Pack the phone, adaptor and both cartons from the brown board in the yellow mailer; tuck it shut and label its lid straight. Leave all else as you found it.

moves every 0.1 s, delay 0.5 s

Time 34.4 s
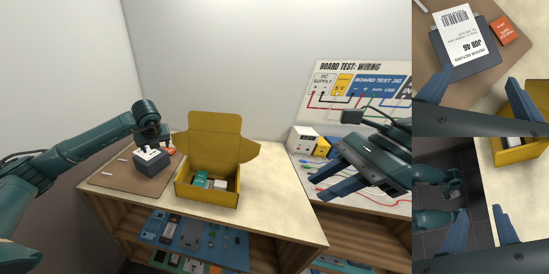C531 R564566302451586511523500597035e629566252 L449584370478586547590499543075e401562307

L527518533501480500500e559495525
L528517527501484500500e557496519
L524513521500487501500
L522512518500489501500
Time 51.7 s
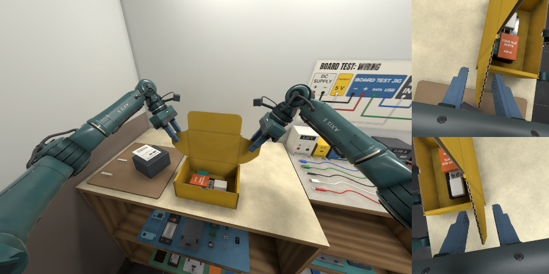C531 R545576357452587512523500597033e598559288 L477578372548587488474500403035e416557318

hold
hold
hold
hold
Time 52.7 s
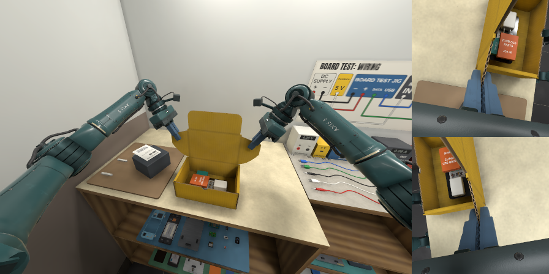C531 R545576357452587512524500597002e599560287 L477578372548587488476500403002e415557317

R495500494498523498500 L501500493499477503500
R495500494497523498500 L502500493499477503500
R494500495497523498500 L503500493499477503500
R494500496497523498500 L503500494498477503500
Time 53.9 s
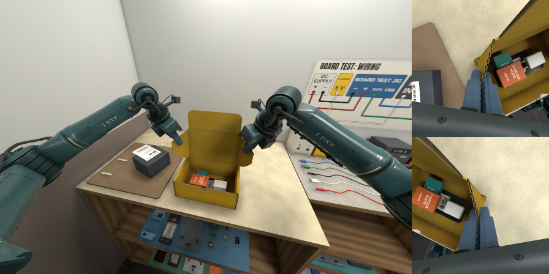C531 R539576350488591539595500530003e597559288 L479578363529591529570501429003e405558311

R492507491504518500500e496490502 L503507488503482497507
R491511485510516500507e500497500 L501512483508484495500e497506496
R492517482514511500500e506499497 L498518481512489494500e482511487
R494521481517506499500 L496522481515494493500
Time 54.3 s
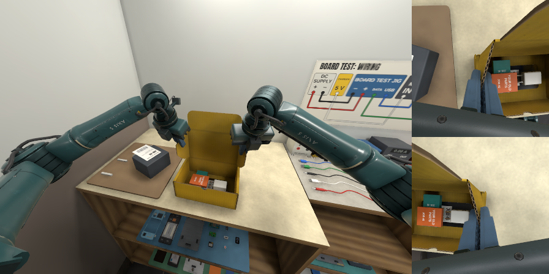C531 R535576349502592539600500495003e593552292 L482578361516592536590501457003e410557314

R496524482517502498500 L495525483516498493500
R497524485515500499500 L496525486515499495500
R499516492509500500500 L497516492509500497507
L498507497
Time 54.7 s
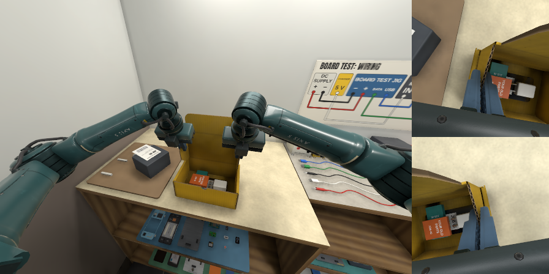C530 R531579344512588547596502471003e593548292 L483581355510588547598499481003e407559312

hold
L500502500
hold
hold
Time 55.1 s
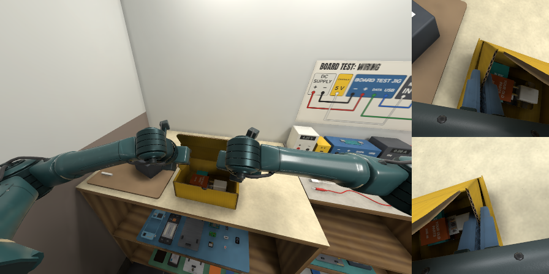C530 R529588337516574566595506470003e594553291 L482590348516573566598494482003e399566305

R501501501500500501532
hold
R500501501
R499500500500500500500
hold
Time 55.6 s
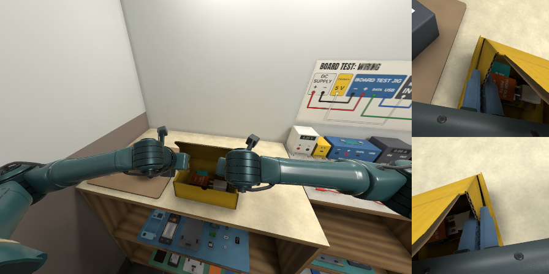C530 R529588337516573566595506470003e594553291 L481590348517573567598494482003e398566304

hold
R499495496e499489501
R497486488e498477502
R498481483499500501500e501479501
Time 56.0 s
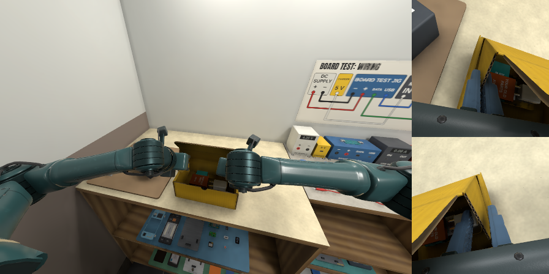C531 R529589337516573566595507470031e595554291 L481590347517573567598494482003e398566304

R501481482498501504500e506485497 Le501500500
R508485483496502510500e521491489
R515489483494503518500
R517492486492503524500
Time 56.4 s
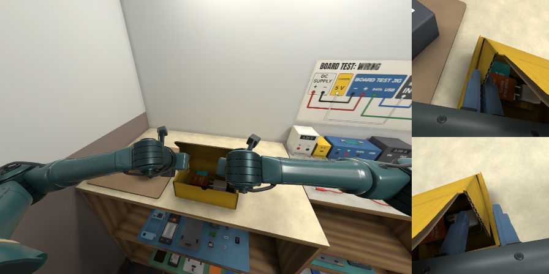C531 R529586335516573567595507470035e594549291 L481590347517573567598494482003e398566304

R514493490491503527500
R510493494490504526500
R506492496490504526500
R502492499491504526500
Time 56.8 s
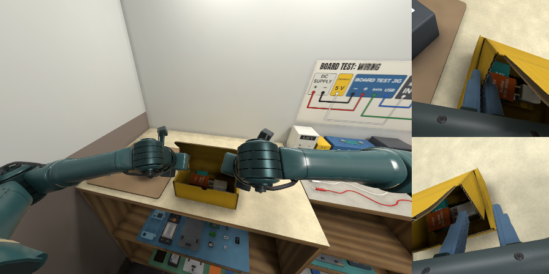C531 R532579327506578562592520467035e603546286 L481590347517573567598494482003e399566304

R499492501491503526500
R498491502491503526500
R497490503491504526500e513513479
R496490503491504526500
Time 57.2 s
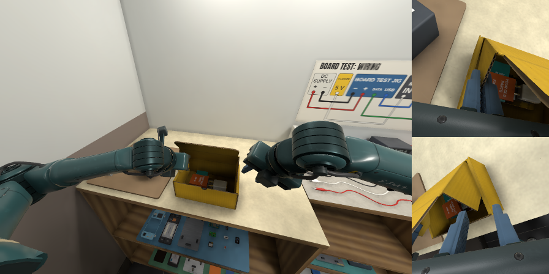C531 R536576323477582552577548458035e617553273 L481590347517573566598494482003e398566304

R496490504491504526500
R496490504491503526500
R495489505491503526500
R496488505491504526500
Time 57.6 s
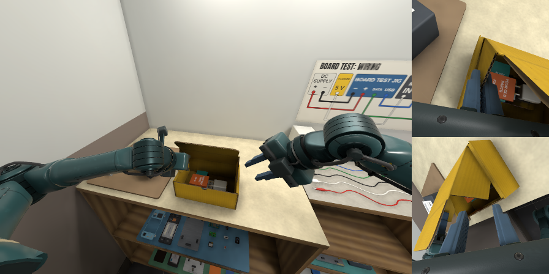C531 R536572324449574544551567447035e623559264 L481590347517573566598494482003e398566304

R496488505491504526500
R496488505491504526500
R497488506491504526500
R498490505494503521500
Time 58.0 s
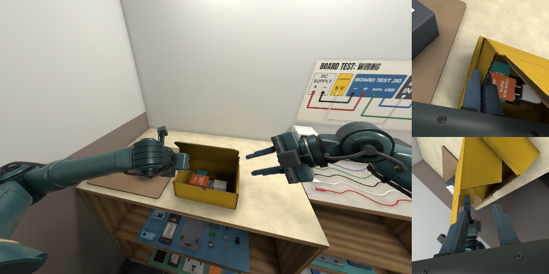C531 R534567326425554538521573435035e626566257 L481590347517573566598494482003e398566304

R499495502497501511500
hold
hold
hold
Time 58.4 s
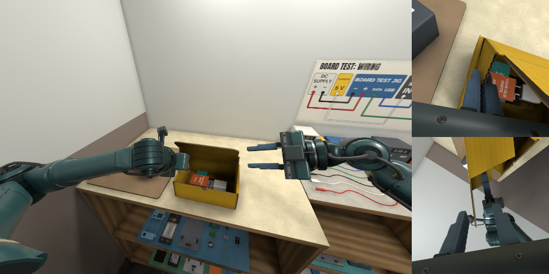C531 R533562328412527538489566426035e625574253 L481590347517573566598494482003e398566304

R491503503501500499500
R482504506
R479504508
R482505507
R483504507
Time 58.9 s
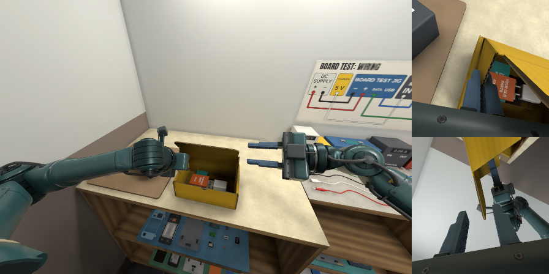C531 R533561328410520538482563424035e624577252 L481590347517573566598494482003e398566304

R485504506
R490502504
hold
hold
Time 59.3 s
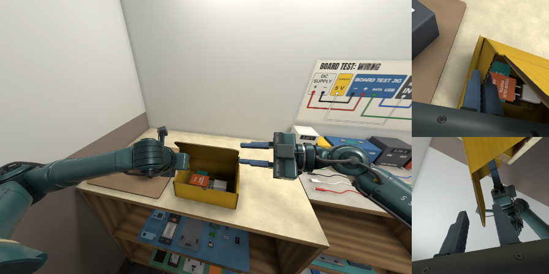C531 R526562331410520538482563425035e621578258 L481590347517573566598494482003e398566304

R501501500500500500465
hold
R500500500
hold
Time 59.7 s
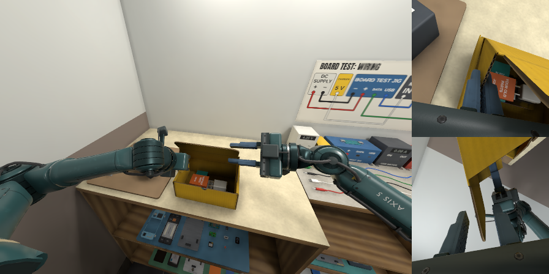C531 R521563333410520538482563425035e618579261 L481590347517573566598494482003e398566304

hold
hold
hold
hold
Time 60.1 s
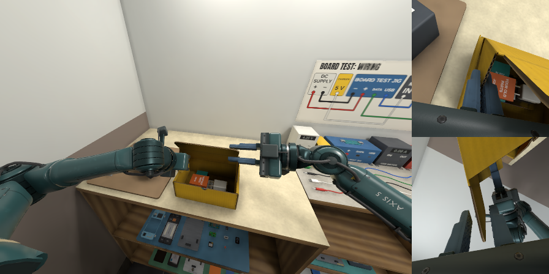C531 R521564333410520538482563425017e619579261 L481591347517573566598494482003e398566304

L500501501499500499532
hold
hold
hold
L500499500
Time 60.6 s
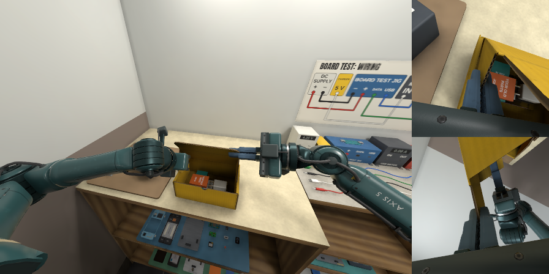C531 R521563333410520538482564425002e619579261 L481591347517573566598494482003e398566304

hold
L499494495
L497486487
L491479484500501501500
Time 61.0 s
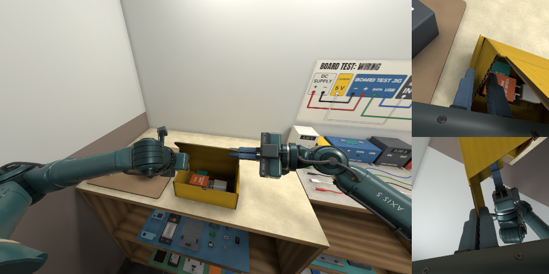C531 R521563333410519538482563425002e619579260 L481591348517573566598493482027e398566304

L483477487500503501500
L473478495499507502500
L461480504498511503500
R499502499505499498500 L460481509498514504540
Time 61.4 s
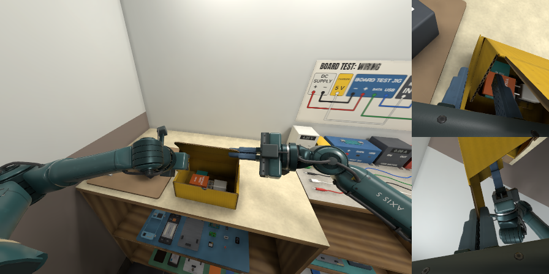C531 R521563333410519538482563425002e619579260 L481589346517573566598493482035e398565304

R499505496514500496500 L469482509499516504500
R498507494521500495500 L485484508499519505500
R499508494523500495500 L498487506498523506500
R499508495523500494500 L509490504497525507500
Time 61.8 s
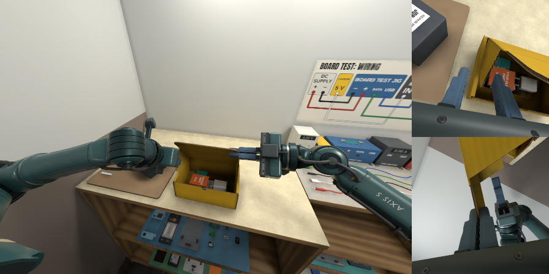C531 R521563333410519538482564425002e619579260 L472580342520574564597495475035e386557294

R499509496524500494500 L516491503497526508500
R499509496524500495500 L520492502497526508500e515502525
R499510497524500495500 L521493501497526507500e520499527
R499509498524500495500 L523494500497526507500
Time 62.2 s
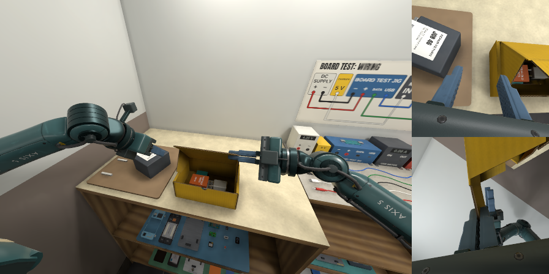C530 R520565331411515542486579441002e619582257 L461573346530577555587501451059e380552285

R500509499524500495500 L525495499497526507500
R500510500524500495500 L526497498498525507500
R500510501524500495500 L528498496498524507500
R500510501524501495500 L532501494498522506500
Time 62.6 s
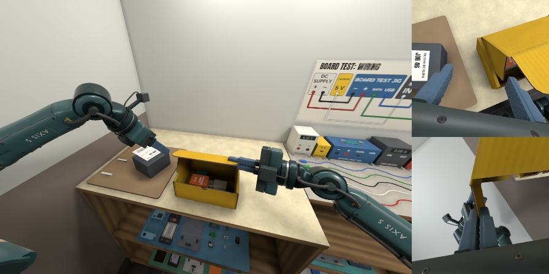C531 R520569329412508546493595471002e618588251 L468569347540584538562506422075e386552294

R500509502524501495500 L537504491498519506500
R500509503524501495500 L540508489498518506500
R501509503524500495500 L542508488498518505500
R501509504523500495500 L542509487497518505500
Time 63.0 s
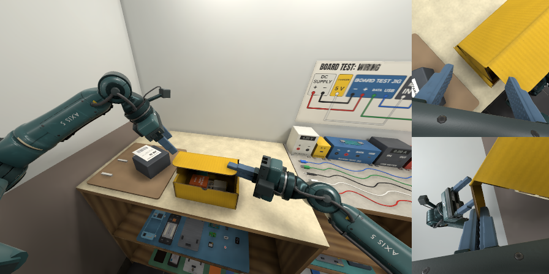C531 R520574328412498547501600505002e613598246 L479567346541589519528507404075e398553307

R501508505523501496500 L542509487498518505500
R500506504518501497500 L532507490499514504500
R500503502509501499500 L516503495499507501500
R500501501
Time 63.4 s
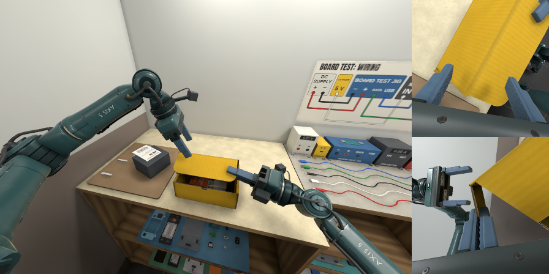C531 R520578329411490545509592539002e603607242 L494569342536593504498505400075e414553317

hold
hold
L500508501500500500497
L500515502501499500500
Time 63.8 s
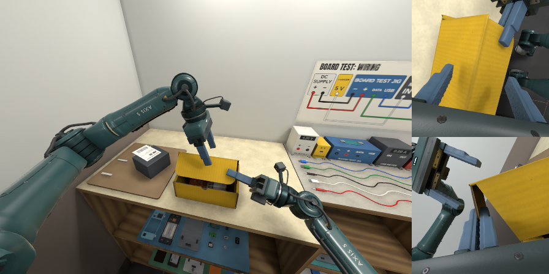C531 R520581330410484541515576563002e596612241 L509573337530595494475502403075e427552322

L500519502
L500518502
L500518501
R500500501501500500516 L500516501500499500500
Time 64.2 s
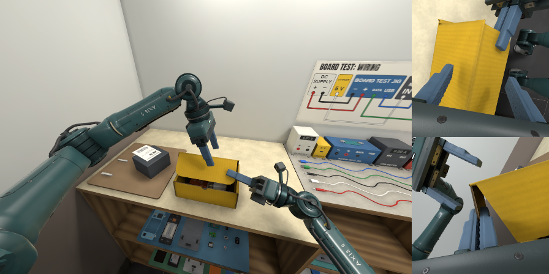C531 R520581330410484541515576563002e596612241 L510573337531595493475501403075e427553322

L500510501
L500506501
R500500500500500501500 L500503501500500500497
R503500498 L500502500500500500508
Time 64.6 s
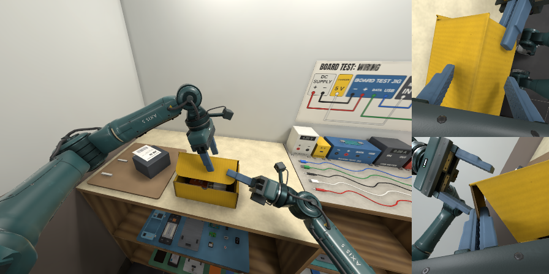C531 R520581330410484541515576563002e597612241 L510580338531595494476502403072e425557321

R520504492
R536507487501500499500
R535509495504498495500
R524509509507495491500
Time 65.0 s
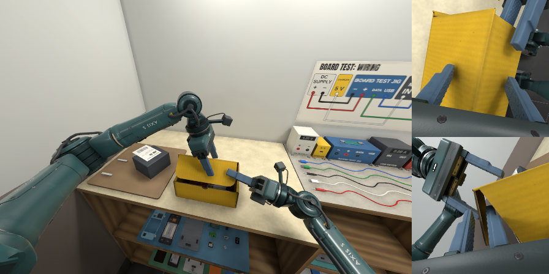C530 R520581330410483541515575564018e596612241 L510584338531595495476502403073e425558321

R515510523510493487500
R510510531513492484500
R508510534514492482500
R508510535513492482500
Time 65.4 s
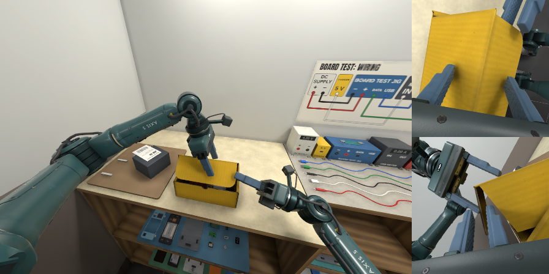C530 R530583327410484541516575565018e601611235 L510584338531595495476502403072e425558321

R508510535513492482500
R508511535513492482500
R508511535513492482500
R508511536513492482500
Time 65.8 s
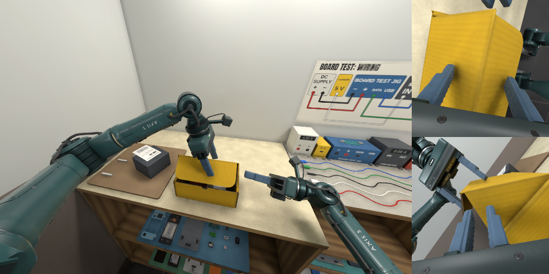C531 R537587337404497529522559578018e602605251 L510584337531595495476502403072e425558321

R505512534514492482500
R500513531513493483500
R491515527511494485500
R482516523508496488500
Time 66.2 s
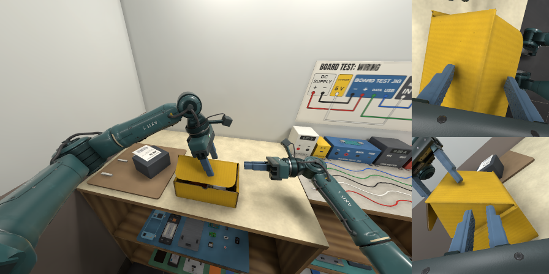C531 R540591352403518519524536590018e599593270 L510584337531595495476502403072e425558321

R471518518506497492500
R463519513505498494500
R462518506503499495500
R469514501502499497500
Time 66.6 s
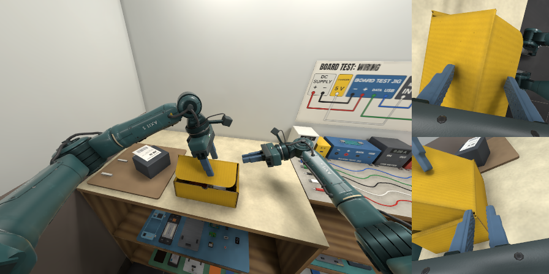C531 R542596366409539513519513597018e590580285 L510584337531595495476502403072e425558321

R481509493
R491503488501500499500 L500501502501500500497
R498501491 L501502503504500500500
L501504504508500499500
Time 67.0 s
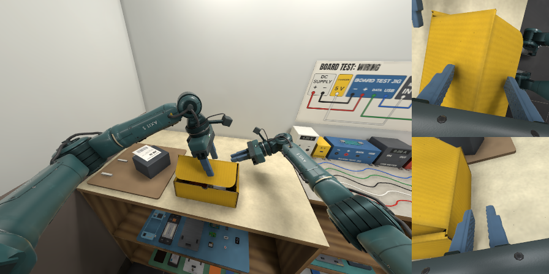C531 R528603373413548512515502599018e579577291 L510584337531595495476502403072e425558321

L501504504511500497497
L501504505512500497500
L501503505513499497497
L501504505514499497500
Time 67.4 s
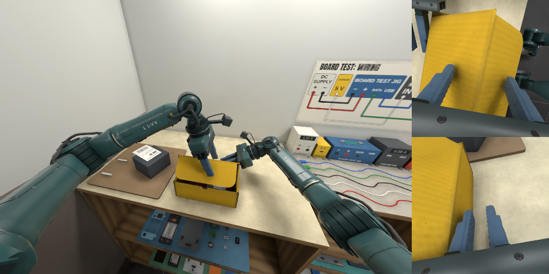C531 R521606370415550513515500599017e580581288 L510584338531595495476503403069e425558321

L501504505514500497497
L501504505514500497500
L500503504510499498497
hold
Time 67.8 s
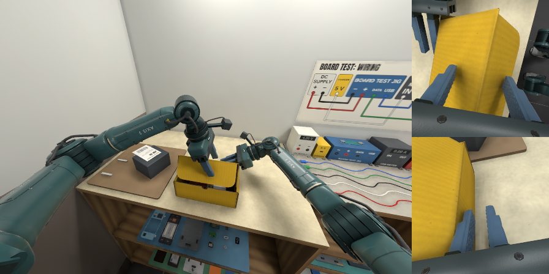C531 R521606370415550513515500599017e580581288 L510585339534593509476518405064e421559319

L500500502501500500497
hold
L500500502500500500497
hold
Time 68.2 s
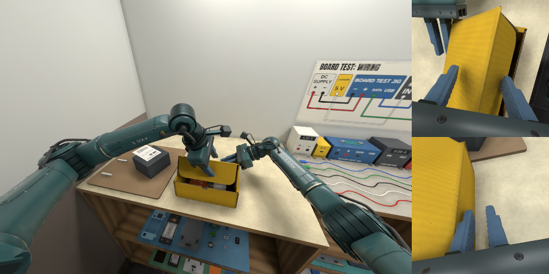C531 R521606370415550513515500599017e580581288 L511586340539588527478537410059e418561318

L500501501502500500497
L499505499507500499500
L498509497511500497497
L498512496512499497500
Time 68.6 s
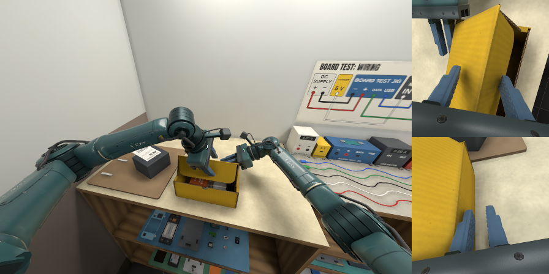C531 R521606369415550513515500599017e580581288 L510586340539588528478538410053e418561318

L498513496512499498500
L498513496510500498500
L498513495506500499523
L497512493497500501500e498500499
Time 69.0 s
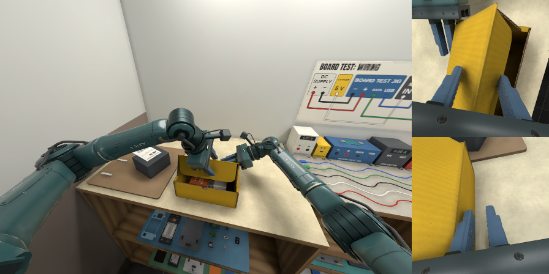C531 R521606369415550513515500599018e580581288 L510587340540585533478544413049e415562316

L497510491488499503500
L498508491483499504500
L498508490482500504503
L498506491483501504500
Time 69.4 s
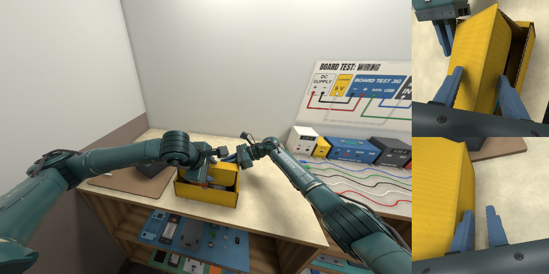C531 R521606369414550513515500599018e580581288 L510592338544577546480558421050e412566314

L499505493484500504500
L500505494487500503500
L500506495490500502500
L499509496493500502500
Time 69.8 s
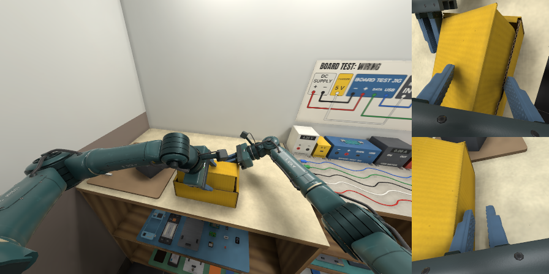C531 R521606369414550513515500599018e580581288 L509595334540585533479544413075e413564315

L499511497495500501500
L499513498496500501500
L500513499
L500509500
